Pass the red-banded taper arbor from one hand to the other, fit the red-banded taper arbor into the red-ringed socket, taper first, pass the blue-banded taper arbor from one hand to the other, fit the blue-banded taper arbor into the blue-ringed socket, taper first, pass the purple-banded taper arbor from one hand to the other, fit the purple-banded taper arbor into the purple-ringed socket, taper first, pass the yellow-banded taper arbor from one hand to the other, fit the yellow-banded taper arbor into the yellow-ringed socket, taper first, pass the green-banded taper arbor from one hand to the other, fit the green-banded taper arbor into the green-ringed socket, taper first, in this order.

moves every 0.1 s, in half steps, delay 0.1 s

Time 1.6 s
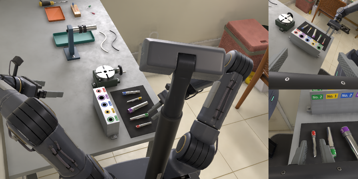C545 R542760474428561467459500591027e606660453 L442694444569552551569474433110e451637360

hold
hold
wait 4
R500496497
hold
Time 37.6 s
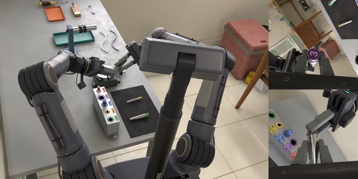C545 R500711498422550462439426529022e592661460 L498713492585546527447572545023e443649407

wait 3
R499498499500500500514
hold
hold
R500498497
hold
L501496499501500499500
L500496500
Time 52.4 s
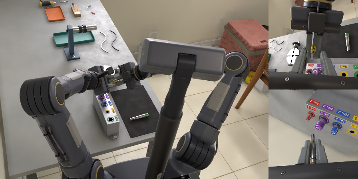C545 R495728491423563512534556424010e607663456 L496715483549558565534556424030e453636381

L516516518
L507506507
L503502500
hold
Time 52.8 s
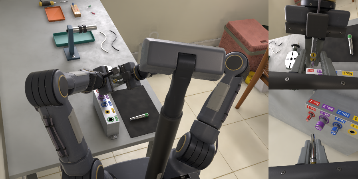C545 R495728491423563512534556424010e607663456 L500719487549558565534556424030e454638389

L500498497500500500469
hold
hold
hold
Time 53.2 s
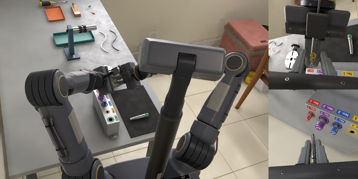C545 R495728491423563512534556424010e607663456 L500719487549558565534556424030e454638389

hold
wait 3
R500498497500500500522
hold
hold
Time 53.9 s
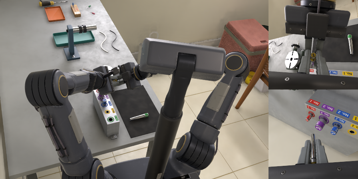C545 R495728491423563512534556424010e607663456 L500719487549558565534556424011e454637389

hold
hold
hold
hold
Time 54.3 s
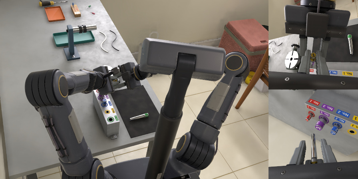C545 R495728491423563512534556424032e607663456 L500719487549558565534556424011e454637389

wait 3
R509492498
R520484495
R539468492
R554458489494504500500
R563466486471518504500 L498500491496496496500
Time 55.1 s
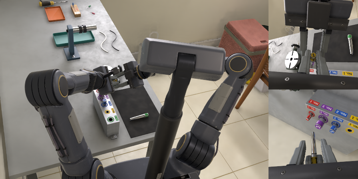C545 R499724490423563512534556424032e611662452 L500719487549558565534556424011e454638389

R562484488446534506500 L494502484489492488500
R549504491427546506500 L489504472479484476500
R532520493422550506500 L482506459468478464500
R526530493419552505500 L478512445457470455500
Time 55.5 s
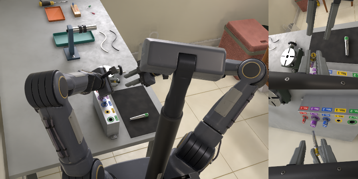C545 R511721488424564508513527405032e618659443 L499719484550559563543546423011e454637387

R526530493418554504500 L475520439452466452500
R526530493419554500500 L483538454462474464500
R524530494419552497500 L490554474480486480500
R526530496418554495500 L495552488491494492500e503506540
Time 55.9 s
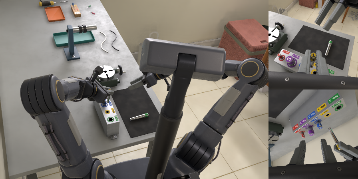C545 R517727487423564499475469408032e618658442 L495724473556561556568506427011e453637382

R526528496421552496500 L497534494
R526528493421552493500 L500514497
R526530493420552491500 L500504497
R526530493418554490500
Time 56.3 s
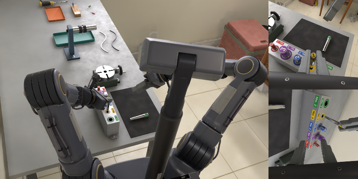C545 R522734487424564491445429456032e615657444 L494732472557561555570500428011e453638388

R526528493420552489500e492506515
R526528493420550486500e491508516
R526530493419552484500e486508518
R524528494419552481500e485506519
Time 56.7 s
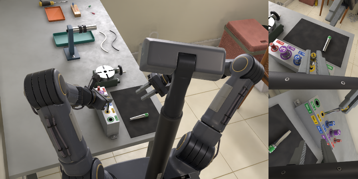C545 R528740486424562482435428525032e613658446 L494732472557561555570500428011e453638388

R524528494422550479500
R527530494423548477500
R524536494425548479500
R517548495443536484500
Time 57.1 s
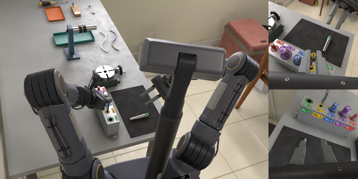C545 R533747485425561474448469579032e609659450 L494732472557561555570500428011e453638388

R510558496465522488500
R504550496483510493500
R503534497
R500516497
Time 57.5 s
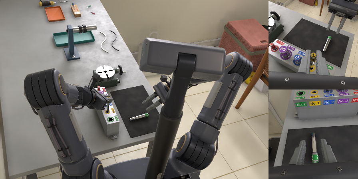C545 R536757484425559470463500593032e608665457 L494732472557561555570500428011e453638388

hold
hold
hold
hold
L499506499
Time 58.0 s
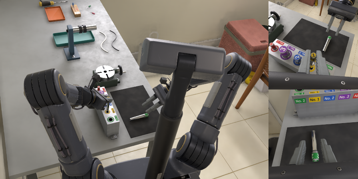C545 R536760484425559470463500593032e608666458 L494732472557561555570500428011e453638388

L499512499
L500516497
L500518497
L499524496
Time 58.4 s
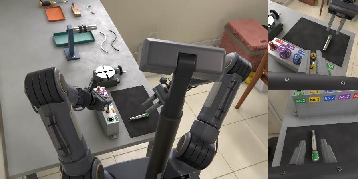C545 R536760484425559470463500593032e608666458 L494735472557561555570500428011e453638390

L499532499
L500540497499502499500
L499546499
L500540497500500500500
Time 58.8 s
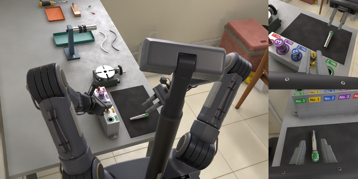C545 R536760484425559470463500593032e608666458 L494743472557561554569500428011e452641397

L500532497
L500522497
L500516497
L500514497
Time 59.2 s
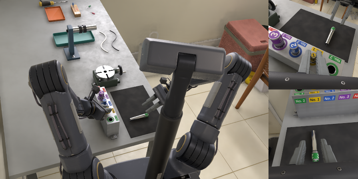C545 R536759484425559470463500593032e608666458 L494749472557561555569500428011e451644404

R500500500 L500518497
L500520497
hold
hold
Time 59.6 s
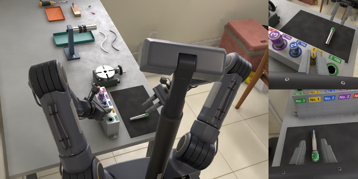C545 R536760484425559470463500593032e608666458 L494749472558560556569500428011e451644405

L500514497
L500508497
L500502497
L500496497
hold
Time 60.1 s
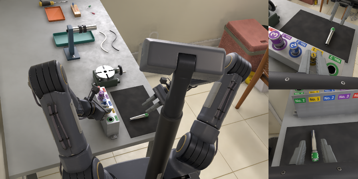C545 R536760484425559470463500593032e608666458 L494749472558560555569500428011e451644405

hold
hold
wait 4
R496506496 L500498497500500500511
R488514492
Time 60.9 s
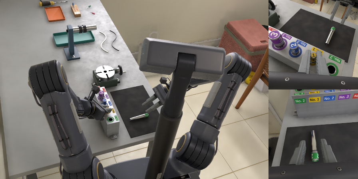C545 R536760484425559470463500593032e608666458 L494749472557561555569500428011e451644404

R475528487500498500500
R467538484 L500500497
R468540486501498499500
R474538489
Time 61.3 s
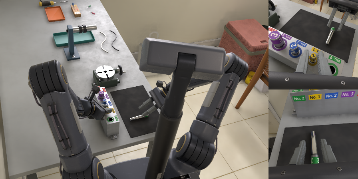C545 R531765482426559469462500592032e607670462 L494749472557561555569500428022e451644404

R484530491
R492522494
R497510497
hold
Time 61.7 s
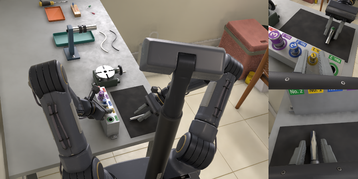C545 R527772481426560469461500592032e605674466 L494749472557561555569500428022e451644404

hold
R500498500500500500468
hold
R500498497
hold
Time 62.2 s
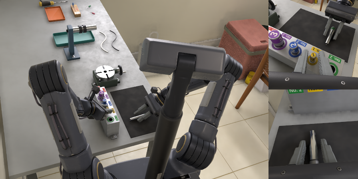C545 R527772481426560469461500592032e605675466 L494749472557561555569500428022e451644404

hold
hold
hold
hold
R499488499 L500494497
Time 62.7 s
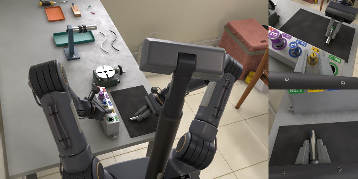C545 R527772481426560469461500592016e605675466 L494749472557561555569500428022e451644404

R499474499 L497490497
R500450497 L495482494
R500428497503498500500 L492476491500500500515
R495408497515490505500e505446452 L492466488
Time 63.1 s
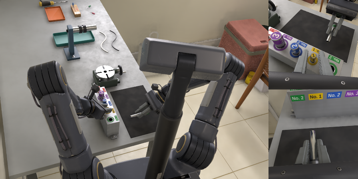C545 R528765481426560469461500592016e605671463 L493746472557561555569500428022e451643402

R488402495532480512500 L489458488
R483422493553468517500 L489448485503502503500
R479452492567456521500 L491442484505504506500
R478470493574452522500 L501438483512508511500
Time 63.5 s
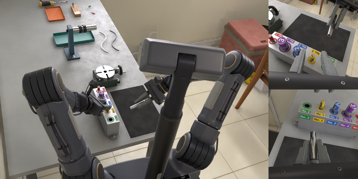C545 R525748480426562474447471580016e607659452 L491737469557561555569502427037e451639391

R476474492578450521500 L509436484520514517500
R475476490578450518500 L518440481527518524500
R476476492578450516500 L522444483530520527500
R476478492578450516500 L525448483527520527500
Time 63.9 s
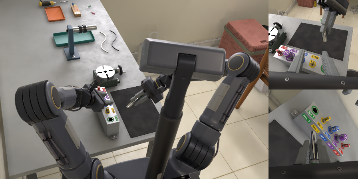C545 R520743478425563482434430527016e610658448 L494724466554560559559523422037e451637375

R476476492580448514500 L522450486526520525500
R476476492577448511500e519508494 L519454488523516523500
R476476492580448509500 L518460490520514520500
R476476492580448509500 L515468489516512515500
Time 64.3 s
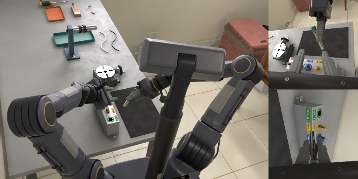C545 R514738477424564490444428460016e613658446 L498714463551559562543546422037e450637364

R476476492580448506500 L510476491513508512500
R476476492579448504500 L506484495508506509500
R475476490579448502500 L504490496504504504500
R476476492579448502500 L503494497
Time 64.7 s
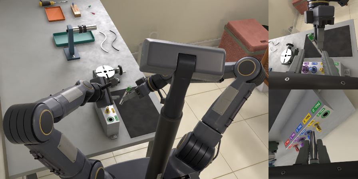C545 R509734476424565499472466410016e616659445 L500710462550558564533555424037e449638359

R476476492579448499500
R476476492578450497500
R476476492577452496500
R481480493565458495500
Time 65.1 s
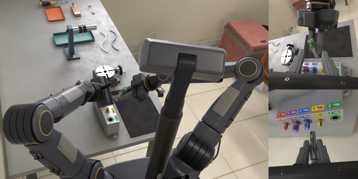C545 R504729474423564507510523403016e616659444 L500710462550558564533555424037e449638359

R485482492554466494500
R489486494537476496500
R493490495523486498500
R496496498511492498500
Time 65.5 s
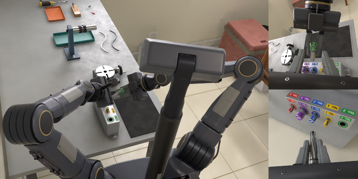C545 R501726473423563512531553421016e614657443 L500710462550558564533555424037e449638359

R499498499504498499500
hold
hold
L507506502498496507500
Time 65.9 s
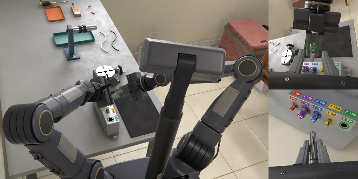C545 R501726473424563513533556424016e613656443 L500710462550558564533555424037e449638359

L515510511497494511500
L524518524498494510500
L527524530498494507500
L524524527498496504500
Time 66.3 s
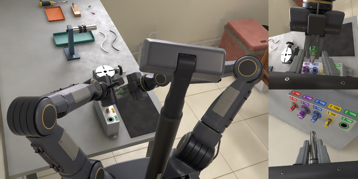C545 R501726473424563513533556424016e613656443 L504713466544562565533556424037e450637364

L517518519
L508508506
L501502499
hold
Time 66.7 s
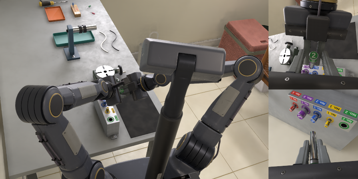C545 R501726473424563513533556424016e613656443 L507716469542563565533556424037e453636373

L500498497500500500463
hold
hold
hold
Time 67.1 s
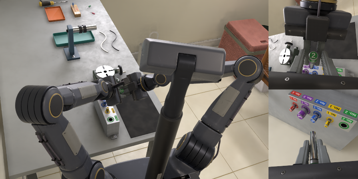C545 R501726473424563513533556424016e613656443 L507716469542563565533556424027e453636373

hold
hold
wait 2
R500498497500498500515
hold
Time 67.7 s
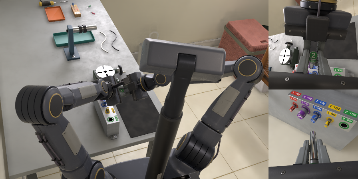C545 R501726473424563513533556424016e613656443 L507716469542563565533556424017e453636373

R500498497500500500500
hold
L499498499
hold
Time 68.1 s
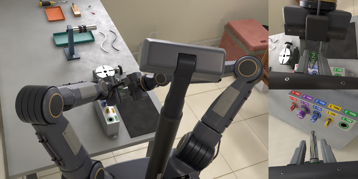C545 R501726473424563513533555424031e614656443 L507716469542563565533556424017e453636373

hold
hold
R509494498
R517486495
R532472493
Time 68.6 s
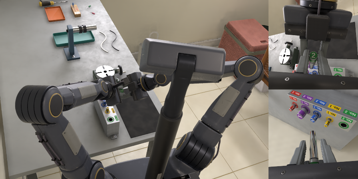C545 R501725473424563513533555424031e614656443 L507716469542563565533556424017e453636373

R547462493499502501500
R563454505489510502500 L497498494496496496500
R572450521476518503500 L492500491491492487500
R567458545463530506500 L484504485482486473500
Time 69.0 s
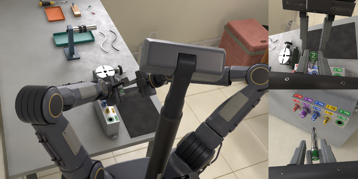C545 R511718473424563513530553421031e624658434 L507716469543564564535554423017e453636372

R558470561454538509500 L474508477471480462500
R544480558454536509500 L468510470460474452500
R534486547463530506500 L468516467456470448500
R524490532474522504500 L474536475464476460500
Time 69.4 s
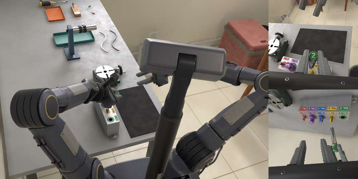C545 R524711484423563513507528404031e629659429 L502718465551564558556527421017e450637370

R516494518484514503500 L485554484480486478500
R507496507493506501500 L495550491492496491500
L499532496
L499516496
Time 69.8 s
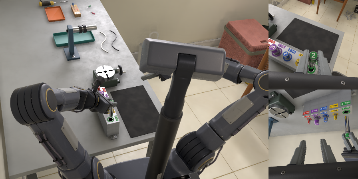C545 R527710489423563513495514401031e628659429 L498727462557563553568500427017e449637375

R500500497
hold
hold
L499504499499498501500
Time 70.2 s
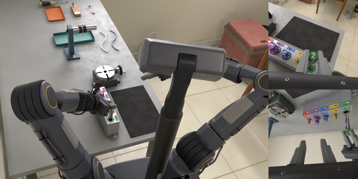C545 R527710489423563513495515401031e628659429 L498730461557563553568500426017e448638377

L500510497
L500514497
L499516499
L500522497
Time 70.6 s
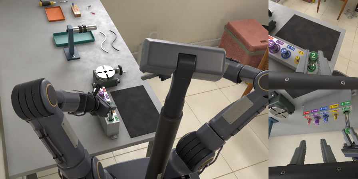C545 R527710489423563513495515401031e628659429 L498732461556564553568500427017e448638379

L500528497
L500536497
L499542499
L500544497
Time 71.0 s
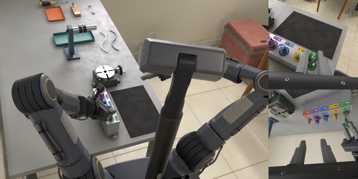C545 R527710489423563513495515401031e628659429 L498739461556564553568500427017e446640385

L500544497
L499534496
L500524497
L500516497
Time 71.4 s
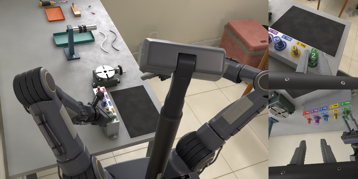C545 R527710489423563513495515401031e628659429 L498747462556563553568500427017e444643395

L500514497
L500514497
L500518497
hold
